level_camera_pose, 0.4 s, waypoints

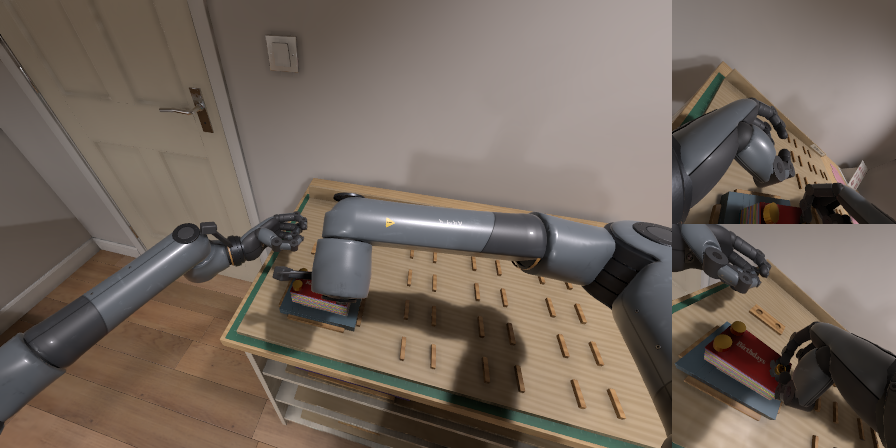R 16 482 324, -1 100 -1, 26 1 97, 1, tips 17 33 107, 25 57 108, 6 44 65, -13 42 58. L -65 434 431, 98 0 -18, -18 -10 -98, 6, tips 17 -31 108, 25 -63 109, 6 -44 75, -13 -40 67. Base. Camera 557, 0 68 73, 100 0 0
R504620331499600499526501597001t500500500i500500500m500500500r500500500 L484609358598500482482490402006t500500500i500500500m500500500r500500500 B500500500

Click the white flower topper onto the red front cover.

R504619331499600499526502596000t501504500i500496499r500500501 L484609358598500482482489402005t500501500m500499500r500500499 B500500499
